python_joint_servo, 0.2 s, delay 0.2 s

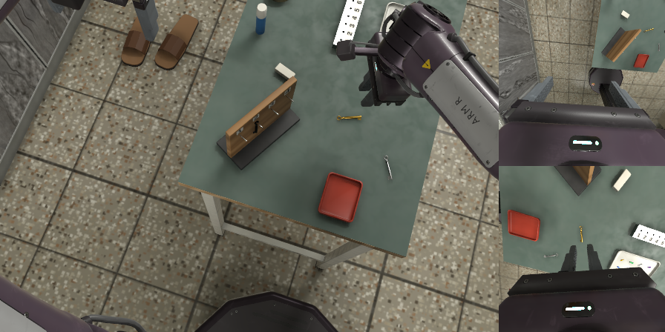R joints 101 -16 -141 42 -49 50 -130, 612 49 115, -4 10 -99, 93 38 0, 20. L joints -15 144 15 88 -84 52 106, 457 413 410, 0 0 -100, 0 -100 0, 110. Torso joints 786. Camera 192 151 925, 26 7 -96, 31 -95 2
right.servo_j([1.764, -0.281, -2.465, 0.729, -0.849, 0.867, -2.261])
right.gripper.move(0.020)
left.servo_j([-0.258, 2.520, 0.269, 1.529, -1.464, 0.909, 1.848])
left.gripper.move(0.110)
torso.move(0.786)

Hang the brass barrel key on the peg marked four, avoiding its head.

right.servo_j([1.764, -0.286, -2.453, 0.713, -0.875, 0.870, -2.279])
left.servo_j([-0.259, 2.533, 0.266, 1.510, -1.478, 0.923, 1.826])
torso.move(0.775)
